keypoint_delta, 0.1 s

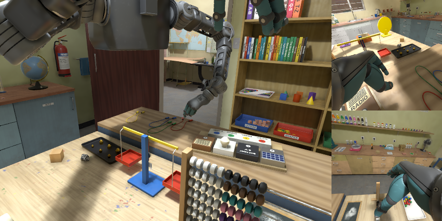R 128 -27 369, 39 89 22, 53 -1 -85, 96, tips 15 -12 123, 21 106 124, 4 106 125, -13 107 122. L 125 386 1050, -31 90 32, 75 3 67, 12, tips 15 -27 124, 15 -66 125, 6 -43 74, -10 -40 66. Base. Camera 539, 1 33 95, 100 -2 0

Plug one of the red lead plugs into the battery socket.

L460533562551493527530496546t500500500i500500500m500500500r500500499 B500500500
